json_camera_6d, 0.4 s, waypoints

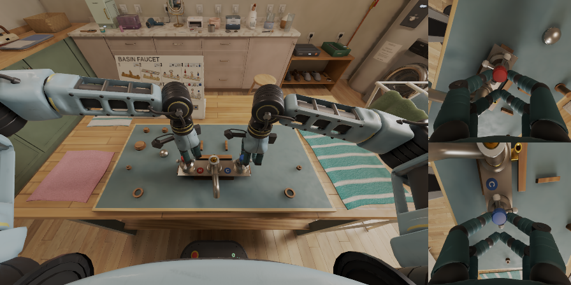R 120 53 491, 0 62 78, 9 -78 62, 19, tips 19 -18 131, 19 17 131, -19 7 127, -19 -5 127. L -86 44 498, 0 63 78, -48 -68 55, 18, tips 18 17 131, 19 -17 131, -19 -5 127, -19 6 127. Base. Head 0 51. Camera 534, 0 -63 -78
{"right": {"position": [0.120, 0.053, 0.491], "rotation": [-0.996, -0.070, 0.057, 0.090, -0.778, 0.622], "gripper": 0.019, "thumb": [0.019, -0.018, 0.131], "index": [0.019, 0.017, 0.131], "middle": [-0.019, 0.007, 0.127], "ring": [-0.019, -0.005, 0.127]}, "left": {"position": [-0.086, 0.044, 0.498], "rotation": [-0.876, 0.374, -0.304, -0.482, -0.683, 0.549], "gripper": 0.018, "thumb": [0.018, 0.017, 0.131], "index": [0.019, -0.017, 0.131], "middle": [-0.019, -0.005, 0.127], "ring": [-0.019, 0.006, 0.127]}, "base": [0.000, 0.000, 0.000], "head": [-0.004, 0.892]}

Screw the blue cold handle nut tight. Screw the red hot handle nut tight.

{"right": {"position": [0.109, 0.063, 0.481], "rotation": [-0.438, -0.702, 0.562, 0.899, -0.344, 0.271], "gripper": 0.003, "thumb": [0.019, 0.000, 0.123], "index": [0.019, -0.011, 0.117], "middle": [-0.019, -0.007, 0.119], "ring": [-0.019, 0.009, 0.119]}, "left": {"position": [-0.085, 0.058, 0.486], "rotation": [-0.870, -0.387, 0.307, 0.494, -0.678, 0.545], "gripper": 0.003, "thumb": [0.018, -0.002, 0.123], "index": [0.019, 0.011, 0.118], "middle": [-0.019, 0.010, 0.118], "ring": [-0.019, -0.009, 0.119]}, "base": [0.000, -0.001, 0.000], "head": [-0.005, 0.892]}
